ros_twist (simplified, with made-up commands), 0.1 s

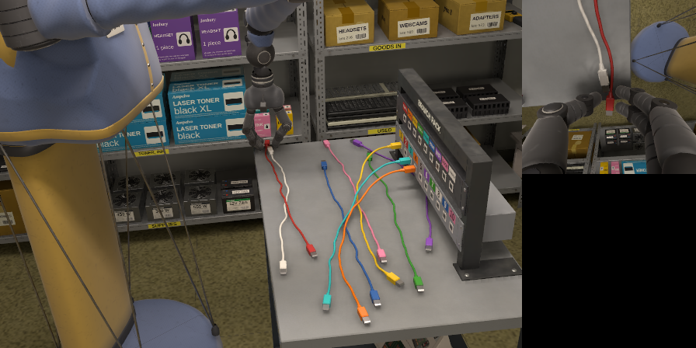R 444 186 22, 0 4 -100, -98 -17 0, 22, tips 0 -24 176, 15 20 177, -15 22 178. Base. Camera 882 -1336 802, -25 83 -49, 96 25 -7

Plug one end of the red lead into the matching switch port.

twist: {linear: {x: 0.004, y: -0.005, z: 0.000}, angular: {x: 0.00, y: 0.00, z: 0.00}}
gripper: {position: 0.016}
thumb: {thumb_x: 0.000, thumb_y: 0.029, thumb_z: -0.010}
index: {index_x: 0.000, index_y: -0.025, index_z: -0.010}
middle: {middle_x: 0.000, middle_y: -0.037, middle_z: -0.009}
cmd_vel: {linear: {x: 0.000, y: 0.000}, angular: {z: 0.00}}
